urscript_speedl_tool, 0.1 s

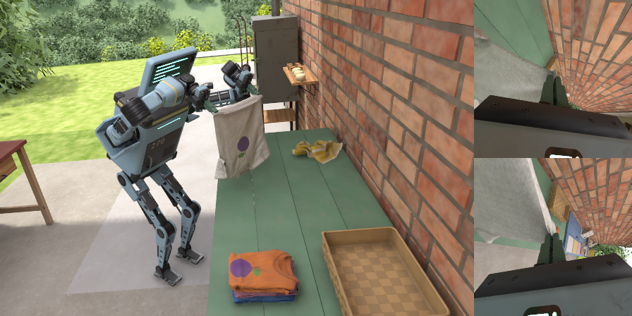R -145 505 1482, 61 51 -61, 35 -86 -36, 3. L 55 503 1689, 61 51 -60, 37 -86 -35, 3. Base. Camera 1717, -4 45 89, 100 9 0

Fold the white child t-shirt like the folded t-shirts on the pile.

speedl(in_tool([-0.009, 0.015, -0.015, 0.00, 0.00, 0.00]), a=5) # right
rq_move(255) # right
speedl(in_tool([0.001, 0.011, -0.008, 0.00, 0.00, 0.00]), a=5) # left
rq_move(255) # left
set_base([0.000, 0.000, 0.00])
